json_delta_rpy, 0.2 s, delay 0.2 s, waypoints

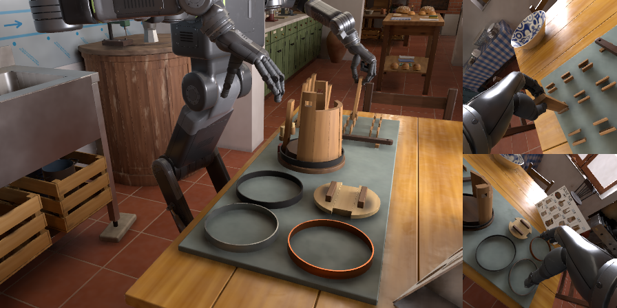R 368 -316 1093, 0 0 -100, 87 49 0, 96, tips 15 -12 123, 21 106 124, 4 106 125, -13 107 122, -28 104 102. L 286 452 963, -7 -2 -100, -95 -29 7, 9, tips 15 -34 123, 23 -58 125, 7 -58 125, -10 -40 62, -21 -40 56. Base. Camera 876 -950 1315, -61 68 -41, 75 66 -2

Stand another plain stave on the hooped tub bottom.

{"right": {"position": {"x": 0.7, "y": -0.3, "z": -0.3}, "rotation": {"roll": -0.1, "pitch": -0.1, "yaw": -0.6}}, "left": {"position": {"x": 2.4, "y": -1.1, "z": -0.4}, "rotation": {"roll": 0.2, "pitch": -0.2, "yaw": -0.2}, "grip": 0.00, "thumb": {"thumb_x": 0.8, "thumb_y": -11.5, "thumb_z": -4.0}, "index": {"index_x": -1.0, "index_y": 7.0, "index_z": -2.1}, "middle": {"middle_x": -0.2, "middle_y": 7.1, "middle_z": -2.6}, "ring": {"ring_x": 0.0, "ring_y": 0.0, "ring_z": -3.0}, "little": {"little_x": 0.5, "little_y": -0.8, "little_z": -1.0}}, "base": {"forward": -0.1, "left": -0.2, "turn_left": 0.0}}
